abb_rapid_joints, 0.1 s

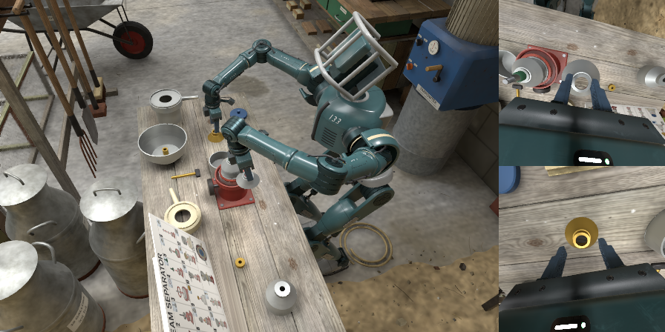R joints 102 57 -114 90 -83 77 25, 492 -345 792, 0 0 -100, -11 99 0, 60. L joints 119 29 -106 83 -56 100 50, 457 145 985, -21 1 -98, 3 100 0, 34. Torso joints 261. Base. Camera 654 885 1854, -18 -65 -74, -97 25 1
T_ROB_R: MoveAbsJ [102.2,57.0,-113.6,90.3,-83.3,76.8,25.0], vmax, fine, tool0;
T_ROB_R: g_MoveTo 60.3;
T_ROB_L: MoveAbsJ [119.3,29.2,-106.1,83.1,-55.6,100.3,50.3], vmax, fine, tool0;
T_ROB_L: g_MoveTo 34.2;
Set_torso [260.9];
Set_base [0.0,0.0,0.0];

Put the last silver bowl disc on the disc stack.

T_ROB_R: MoveAbsJ [102.1,57.0,-113.6,90.3,-83.4,76.7,25.0], vmax, fine, tool0;
T_ROB_L: MoveAbsJ [119.8,20.8,-104.3,79.0,-52.2,99.5,55.7], vmax, fine, tool0;
T_ROB_L: g_MoveTo 23.5;
Set_torso [262.0];
Set_base [0.0,0.2,0.0];
